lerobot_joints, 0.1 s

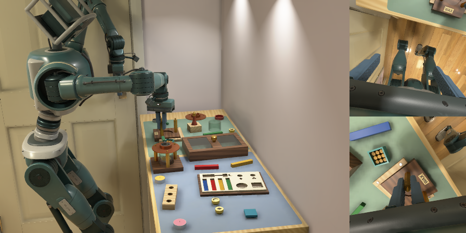R joints 95 19 -104 97 -87 77 -167, 434 -32 924, 0 0 -100, -90 44 0, 13. L joints 163 21 -138 138 -36 49 -115, 264 117 1061, 0 0 -100, 0 -100 0, 110. Torso joints 401. Base. Camera 281 -1812 1594, 11 94 -33, 99 -13 -3
{"right_j1.pos": 95.1, "right_j2.pos": 19.4, "right_j3.pos": -104.0, "right_j4.pos": 97.1, "right_j5.pos": -86.6, "right_j6.pos": 77.0, "right_j7.pos": -167.5, "right_grip.pos": 12, "left_j1.pos": 162.8, "left_j2.pos": 20.7, "left_j3.pos": -138.1, "left_j4.pos": 137.5, "left_j5.pos": -36.5, "left_j6.pos": 49.1, "left_j7.pos": -115.3, "left_grip.pos": 100, "t1.pos": 400.6, "forward.pos": 0.0, "left.pos": 0.0, "turn_left.pos": 0.0}

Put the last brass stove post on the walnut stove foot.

{"right_j1.pos": 94.8, "right_j2.pos": 18.9, "right_j3.pos": -104.7, "right_j4.pos": 96.6, "right_j5.pos": -86.8, "right_j6.pos": 76.7, "right_j7.pos": -155.4, "right_grip.pos": 8, "left_j1.pos": 162.3, "left_j2.pos": 20.2, "left_j3.pos": -138.5, "left_j4.pos": 137.9, "left_j5.pos": -37.1, "left_j6.pos": 47.9, "left_j7.pos": -115.0, "left_grip.pos": 100, "t1.pos": 405.6, "forward.pos": 0.0, "left.pos": 0.0, "turn_left.pos": 0.0}
